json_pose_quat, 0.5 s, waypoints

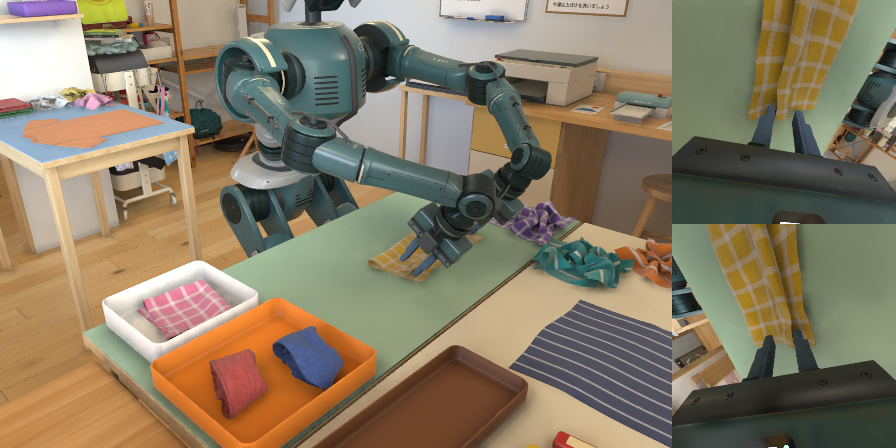R 471 -180 28, -57 -3 -82, 82 3 -57, 26. L 456 47 29, -58 -3 -82, -82 -3 58, 26. Base. Camera 1028 -982 565, -62 66 -42, 73 69 -1
{"right": {"position": [0.471, -0.180, 0.028], "rotation": [0.207, -0.661, -0.687, 0.218], "gripper": 0.026}, "left": {"position": [0.456, 0.047, 0.029], "rotation": [0.221, 0.689, -0.659, -0.206], "gripper": 0.026}, "base": [0.000, 0.000, 0.000]}

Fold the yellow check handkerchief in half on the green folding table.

{"right": {"position": [0.485, -0.179, 0.038], "rotation": [0.197, -0.665, -0.690, 0.208]}, "left": {"position": [0.471, 0.047, 0.039], "rotation": [0.211, 0.692, -0.662, -0.195], "gripper": 0.029}}
